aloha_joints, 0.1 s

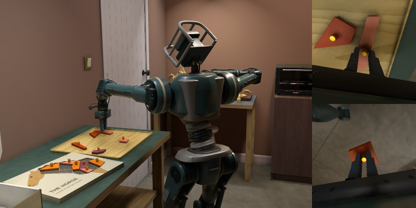R joints 110 73 -100 137 101 -93 144, 303 -264 159, -1 -1 -100, 99 16 -1, 12. L joints 96 33 -120 56 -70 70 51, 597 313 36, 1 0 -100, 54 -84 0, 22. Torso joints 422. Base. Camera -1455 997 616, 87 -45 -20, -46 -89 -2
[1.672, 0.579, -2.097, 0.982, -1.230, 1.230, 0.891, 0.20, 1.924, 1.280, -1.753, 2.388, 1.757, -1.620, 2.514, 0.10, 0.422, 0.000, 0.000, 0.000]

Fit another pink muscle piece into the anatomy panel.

[1.664, 0.578, -2.097, 0.982, -1.233, 1.222, 0.892, 0.20, 1.925, 1.280, -1.753, 2.388, 1.757, -1.620, 2.514, 0.00, 0.422, 0.000, 0.000, 0.000]
